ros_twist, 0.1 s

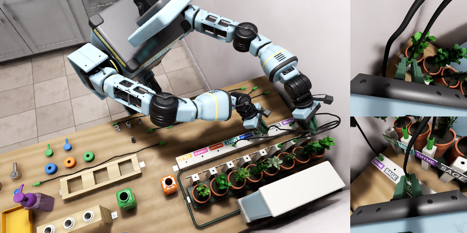R 703 113 951, 69 27 -67, 36 -93 0, 13. L 847 211 1016, 75 -4 -67, -6 -100 0, 13. Base. Camera 684 -471 1833, -31 36 -88, 73 68 2

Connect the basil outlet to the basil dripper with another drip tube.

right_twist: {linear: {x: 0.000, y: 0.000, z: 0.000}, angular: {x: 0.00, y: 0.00, z: 0.00}}
right_gripper: {position: 0.000}
left_twist: {linear: {x: 0.000, y: 0.000, z: 0.000}, angular: {x: 0.00, y: 0.00, z: 0.00}}
left_gripper: {position: 0.000}
cmd_vel: {linear: {x: 0.000, y: 0.000}, angular: {z: 0.00}}
